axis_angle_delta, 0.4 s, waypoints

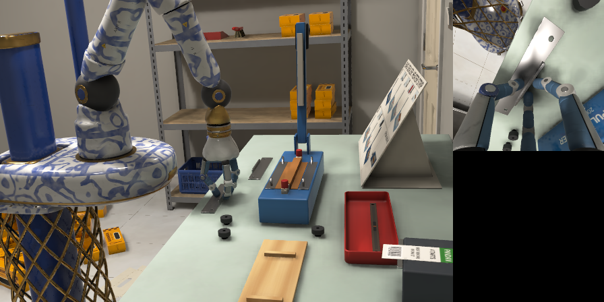R 379 -8 888, 0 0 -100, 100 4 0, 18, tips 0 -17 146, 15 9 147, -15 8 146. Base. Camera 764 -1236 1367, -28 92 -28, 96 27 -7

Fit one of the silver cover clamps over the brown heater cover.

position: 0.0 0.0 -0.1; rotation: -0.01 -0.96 -0.29 0.2; gripper: 0.8; thumb: 0.0 0.6 0.0; index: -0.6 -0.3 0.0; middle: 0.3 -0.2 0.1
base: 0.0 0.0 0.0
